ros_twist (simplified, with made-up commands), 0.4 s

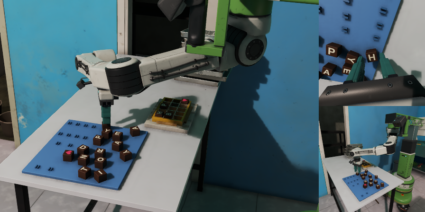R 791 -60 60, 0 0 -100, 43 -90 0, 40. Base. Camera 289 1256 811, 20 -87 -45, -97 -24 4

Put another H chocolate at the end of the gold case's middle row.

twist: {linear: {x: -0.002, y: 0.000, z: -0.042}, angular: {x: 0.00, y: 0.00, z: 0.01}}
gripper: {position: 0.040}
cmd_vel: {linear: {x: 0.000, y: 0.000}, angular: {z: 0.000}}
